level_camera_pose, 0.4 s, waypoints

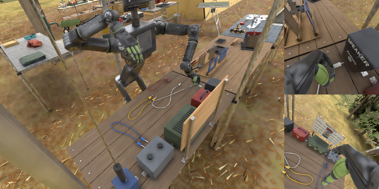R -86 360 741, 0 100 0, 72 0 -70, 96, tips 15 -12 123, 21 106 124, 4 106 125, -13 107 122, -28 104 102. L 377 791 967, 14 87 -47, -68 -26 -68, 0, tips 18 -37 106, 19 -54 108, 7 -45 63, -10 -43 56, -22 -42 51. Base. Camera 827, -7 65 76, 99 11 0
R478590435500600500572500430096t500500500i500500500m500500500r500500500l500500500 L594698492514587453432474432000t500500500i500500500m500500500r500500500l500500500 B500500500

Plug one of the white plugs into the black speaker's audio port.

L599698488514587453432474431000t501494497i500505497m500500501l501500500
